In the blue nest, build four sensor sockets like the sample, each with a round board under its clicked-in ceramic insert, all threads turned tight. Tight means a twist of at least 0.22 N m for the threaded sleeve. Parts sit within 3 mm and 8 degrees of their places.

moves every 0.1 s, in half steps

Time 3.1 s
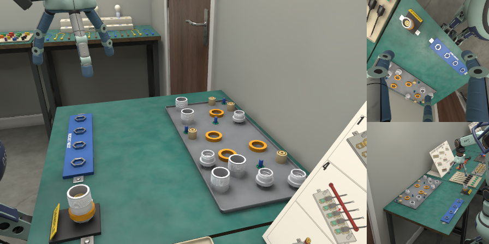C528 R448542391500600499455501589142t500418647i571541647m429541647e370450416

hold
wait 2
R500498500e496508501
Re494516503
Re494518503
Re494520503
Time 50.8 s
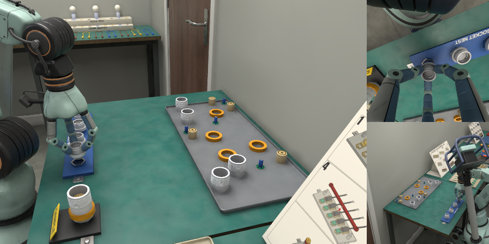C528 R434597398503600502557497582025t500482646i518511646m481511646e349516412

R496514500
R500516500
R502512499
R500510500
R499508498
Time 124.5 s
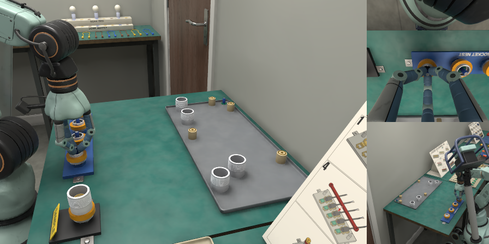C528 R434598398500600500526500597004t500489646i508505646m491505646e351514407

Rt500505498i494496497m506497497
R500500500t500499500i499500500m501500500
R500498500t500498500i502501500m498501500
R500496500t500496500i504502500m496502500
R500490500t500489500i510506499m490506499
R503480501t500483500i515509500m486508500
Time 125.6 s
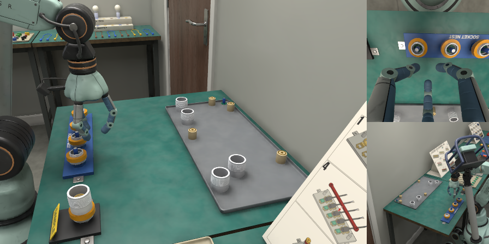C528 R445591409500600500523501597039t500473646i524514646m476514646e364509390

R573492575502496499500
R576494576502496499500
R573496575502494499500
R573498575502494499500
R574500572502496499500
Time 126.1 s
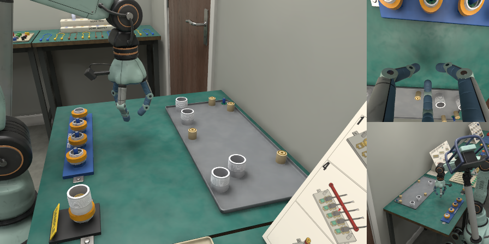C528 R466589430499600500518501598039t500473646i524514646m476513646e393504391

R574500572502496499500
R574500572501494497500
R575502574501494497500
R574502572502494499500
R574502572502494499500
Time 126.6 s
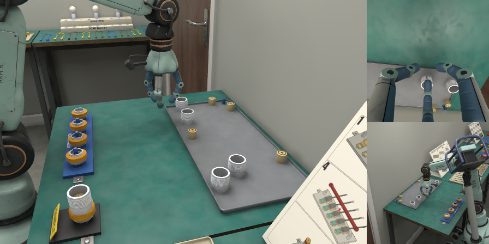C528 R486589451499600500513501599039t500473646i524514646m476513646e417507404

R574504572501496497500
R577506574501496497500
R576506572502494499500
R574508572502494499500
R572508573501494497500
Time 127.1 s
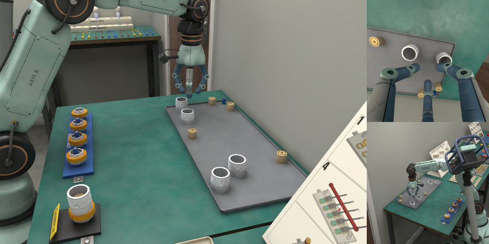C528 R507591471499600500509500600039t500473646i524514646m476513646e438519420

R569510570
R565512565502496499500
R554512552502494499500
R543512539501494497500
R530512529499494498500
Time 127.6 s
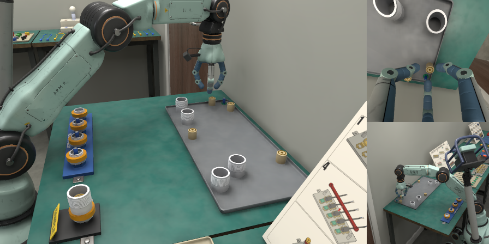C528 R523594487500600500504500600039t500473646i524514646m476513646e453537435

R518512519500496500500
R510510509502496499500
R503508503
R500506500
hold
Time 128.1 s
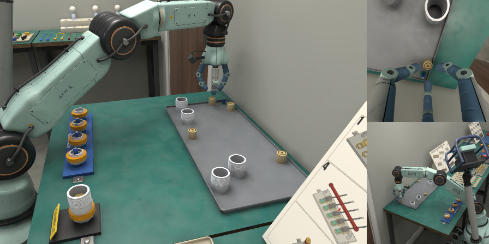C528 R525596490500600500501500600039t500473646i524514646m476513646e456542438

hold
hold
R500510500
R499520498
R499526498
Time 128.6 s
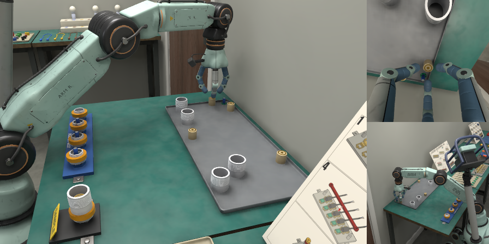C528 R525599490500600500501500600039t500473646i524514646m476513646e456541438

R499530498
R500528500
R500518500
R500512500
R500506500
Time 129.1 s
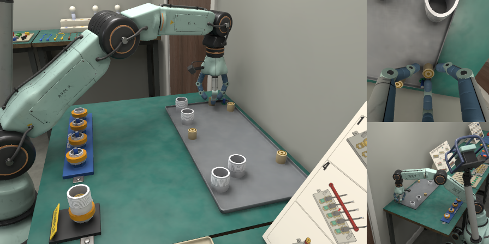C528 R525605490500600500501500600039t500473646i524514646m476513646e456541437

hold
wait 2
Rt500504500i496498500m504498500
hold
Rt500504500i496498500
Rt500504500i496498500m504498500
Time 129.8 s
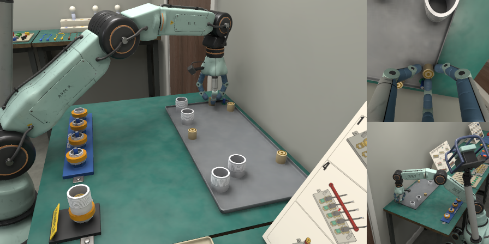C528 R525605490500600500501500600031t500477646i520512646m479512646e456541437

Rt500504500i496498500m504498500
Rt500504500i496497500m504498500
Rt500504500i496497500m504498500
Rt500504500i496497500m504498500
Rt500503499i495497498m504497498
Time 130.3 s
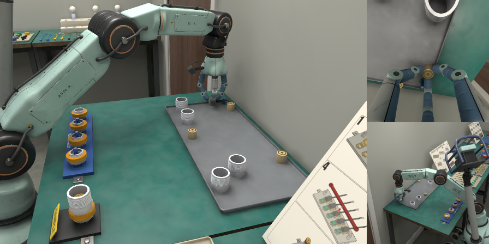C528 R525605490500600500501500600022t500482647i516509647m484510647e456541437

Rt500512494i484491491m515491491
Rt500520489i475485482m525486483
Rt500522487i472484480m527485481
R500498500
R500490500
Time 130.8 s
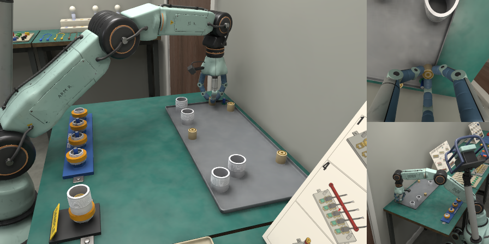C528 R525604490500600500501500600018t500483645i515509646m485509645e456541437

R497478497
R489464493i474483481
R472454487500504500500
R448452475500506500500
R428456463500506500500
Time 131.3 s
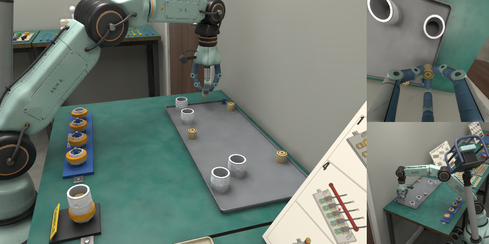C528 R517594485500600501504499600018t500483645i515509646m485509645e450532433

R415464455500504500500
R410470453498506501500
R407476452499506503500
R404480451501506502500
R404484451
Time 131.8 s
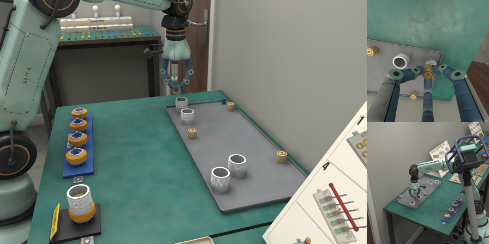C528 R491587472501600501509499600018t500483645i515509646m485509645e429513416

R402486449498504501500
R404490451499506503500
R405492452499506503500
R404492451499506503500
R404494451499506503500
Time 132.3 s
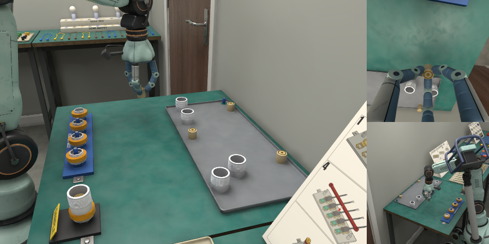C528 R467585460501600501513499599018t500483645i515509646m485509645e410505397

R402496449499506503500
R404498451499506503500
R405500452499506503500
R408502454499506503500
R410504455
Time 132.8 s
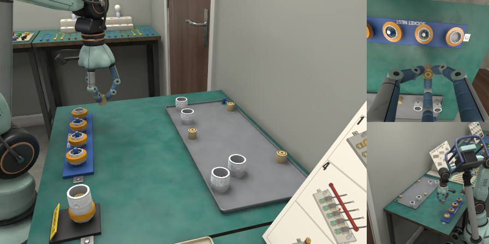C528 R438585445501600501519499598018t500483645i515509646m485509645e396507373

R423508461499504503500
R437510468499506503500
R453510477499506503500
R471510485500506500500
R484510491500506500500
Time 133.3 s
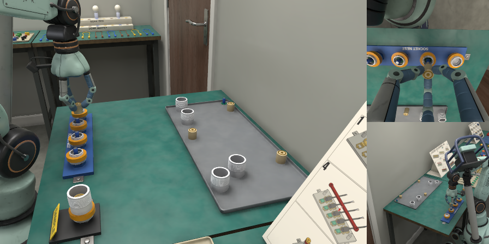C528 R425588438501600501524499597018t500483645i515509646m485509645e396512357

R492508497
R496506501499502503500i474482480m526486482
R498504501
hold
hold
hold
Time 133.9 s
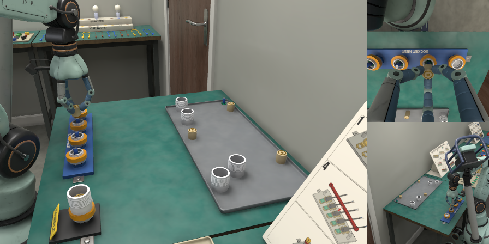C528 R424590437500600500526500597018t500483645i515508646m486509645e396512357

R503504501
R503510501503500501500
R501518502
R498522501
R500520500
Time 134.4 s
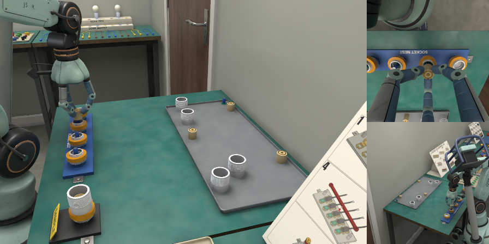C528 R424593438499600501526499597018t500483645i515508646m486509645e395512358

R500516500
R500512500
R500510500
R500506500
R500504500i473484480
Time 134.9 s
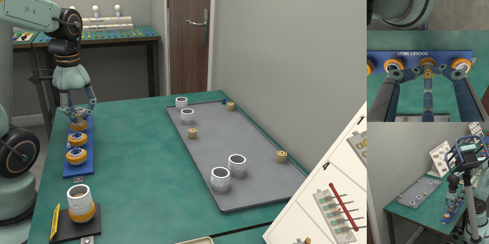C528 R424596438499600501526499597018t500483645i515508646m486509645e394511359

hold
R500502500
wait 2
R500504500
R500508500
R500510500
R499514498
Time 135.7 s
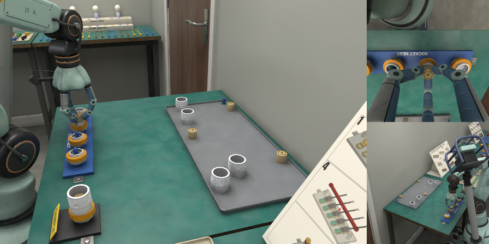C528 R424597438499600501526499597018t500483645i515509646m486509645e394511359

R499516498t500520489m525485484
R500516500
R500516500i473484482m525485483
R500514500
R500508500
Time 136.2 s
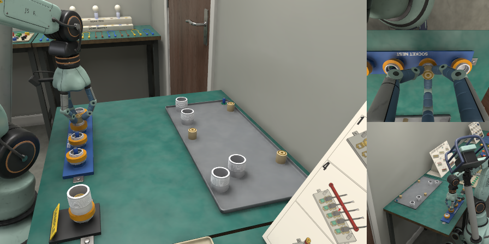C528 R424597438499600501526499597018t500483645i515509645m486509645e394511359

R500502500
R500498500
R500494500
R500494500
R500494500
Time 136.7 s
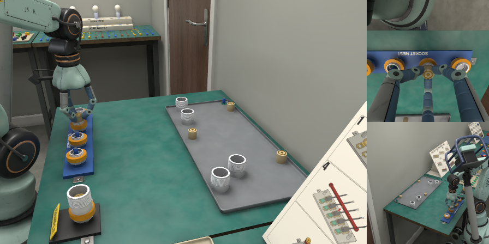C528 R424596438499600501526499597018t500483645i515509646m486509645e394511359

hold
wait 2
R500502500
R500504500
R500506500
R500506500
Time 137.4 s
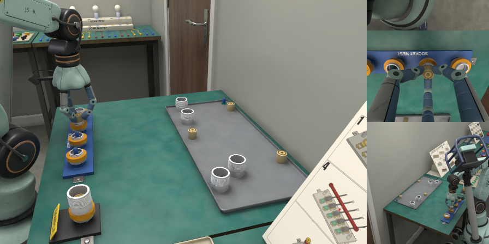C528 R424597438499600501526499597018t500483645i515509646m486509645e394511359

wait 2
R500500500t500516492i479487487m520488488
R500498500t500505498i492495497m507496497
Rt500499500i501500500m499500500
R500496500t500497500i502502500m498501500
R500488500t500496500i504503500m496502500
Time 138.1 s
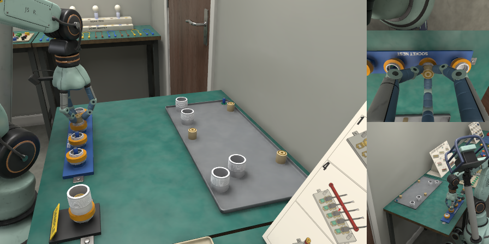C528 R424597438499600501526499597023t500481646i517510646m484510646e394511359

R503478501500502500500t500494500i505503500m495503500
R515468507500506500500i505502500m495503500
R532464516500510500500m496502501
R558472529499514498500t500498501
R579482539499518498500
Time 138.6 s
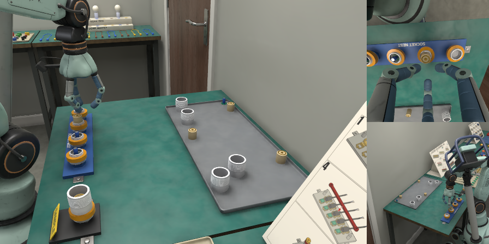C528 R431589441499600501533499594035t500475646i522513646m478513646e394509365

R592488545499520498500
R593494544499520498500
R592498545501520497500
R592498546501520497500
R594500546501520497500
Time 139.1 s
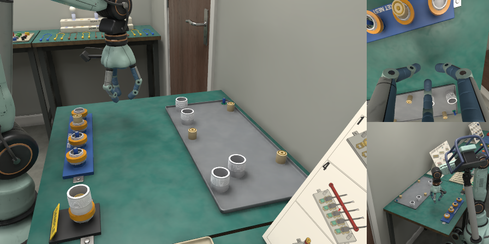C528 R457587453500600501550499587036t500474647i523513646m478513647e403505388

R594502546501520497500
R592502546501520497500
R592504546501520497500
R594506546500520496500
R593506544500520496500
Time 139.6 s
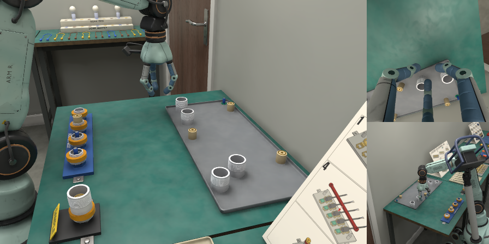C528 R482587466501600501566498576036t500474647i523513646m478513647e420508407

R592506545501520497500
R592508546501520497500
R594510546501520497500
R592510545501520497500
R590510545501520497500
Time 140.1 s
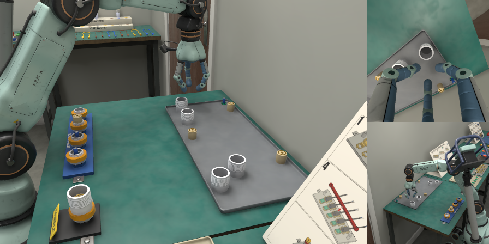C528 R508589478502600501579498561036t500474647i523513646m478513647e439520423

R590512547501520497500
R587514544501520497500
R581516540501520497500
R568516532502520495500
R550516526502520495500
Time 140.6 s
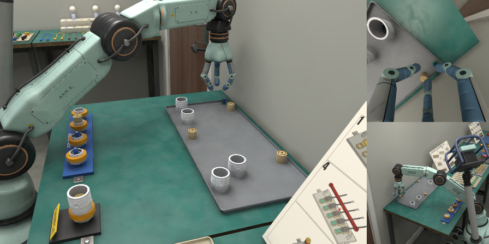C528 R530593489504600501589496545036t500474647i523513646m478513647e458544438

R535512519504520494500
R524514512504518494500
R511510507503516497500
R503508503502512499500
R500506500500506500500
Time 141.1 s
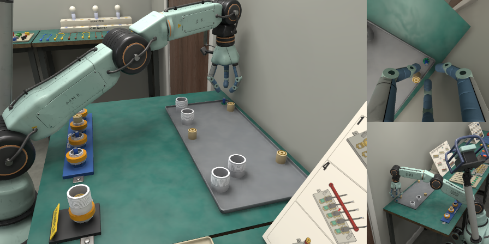C528 R536596492507600503595492530036t500474647i523513646m478513647e462552441

hold
hold
hold
hold
R500510500499502503500t500506500i496498500m505497500
R498522501497502503500
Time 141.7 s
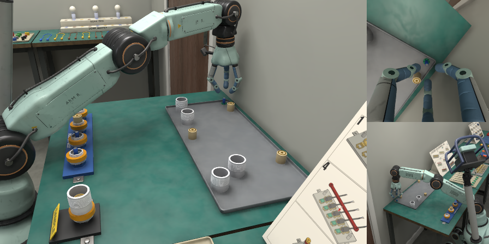C528 R536597492507600503596493529034t500475647i522513646m478512647e462553442

R498532501497500503500i496498500
R498534501t500503499i497498499m504498499
R500528500t500509496i490494495m511494495
R500520500t500501500i499499500m501500500
R500512500t500498501m498501501
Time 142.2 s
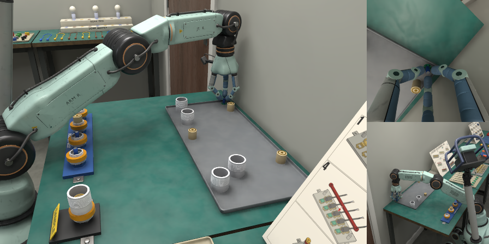C528 R536605492505600501596495529014t500485645i514508644m488507644e462552441

R500506500
R500502500
hold
hold
Rt500505500i496498500m504498500
hold
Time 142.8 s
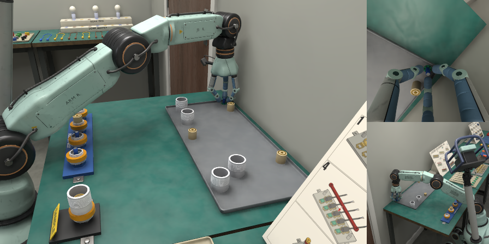C528 R536606492505600501596495529020t500482647i516509646m485509647e462552441

Rt500505500m504497500
Rt500505500i496498500m504497500
Rt500505500i496498500m504497500
Rt500505500m505498500
Rt500505500i496498500m505498500
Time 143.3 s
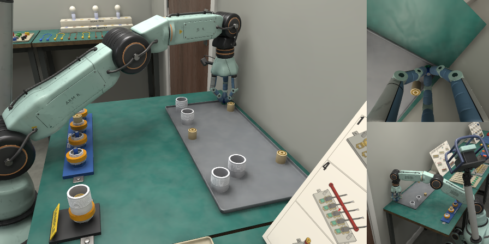C528 R536606492505600501596495529008t500489647i511507647m490506647e462552441

Rt500502499i498499499m502499499
Rt500505497i493496496m507496495
Rt500508495i489493493m511493492
Rt500509495i488493493m512493492
R500494500
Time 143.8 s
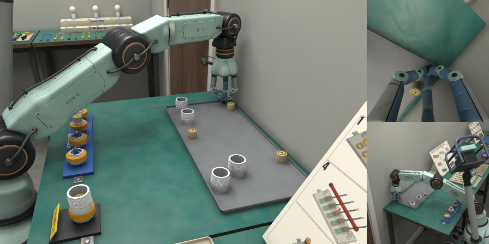C528 R536605492505600501596495529005t500491646i510506646m491505646e462552441

R500486500500498500500
R493472498500494500500
R479462495500490500500
R455458487500486500500
R432460479500482500500
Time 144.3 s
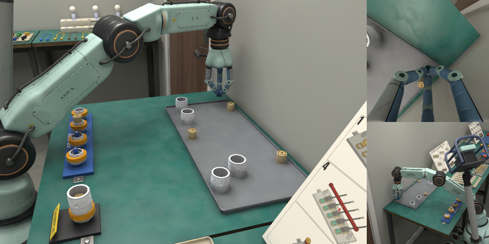C528 R529597490505600502593495538005t500491646i510506646m491505646e458544439

R415464472501480502500
R406472471501480502500
R404478472498480501500
R401482471498480501500
R399486470499480503500
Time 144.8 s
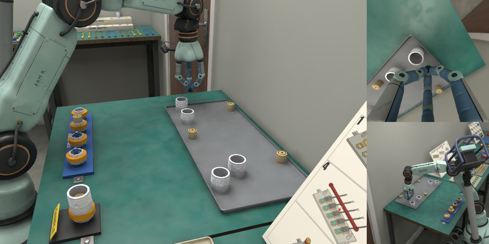C528 R502590482505600503583494555005t500491646i510506646m491505646e437519424

R401488469499482503500
R401490469499480503500
R400492472499480503500
R400494472501480502500
R399494470501480502500
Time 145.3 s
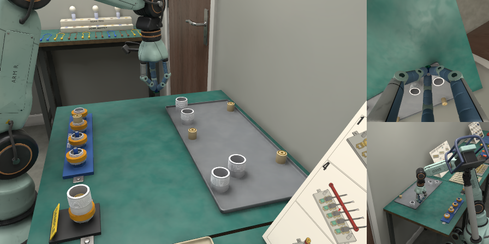C528 R475588474505600504571494570005t500491646i510506646m491505646e420508408

R399496470499480503500
R401498471499480503500
R401498471499480503500
R401500471499482503500
R400502472499482503500
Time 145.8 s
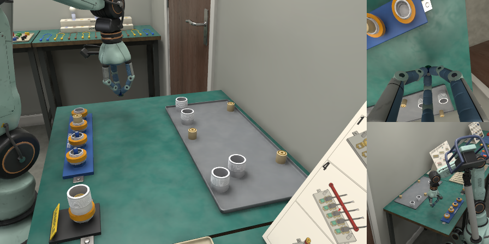C528 R447588466504600504558495582005t500491646i510506646m491505646e408505390

R400502472499480503500
R404504472501480502500
R412508476501480502500
R428508480499480503500
R443510485499480503500
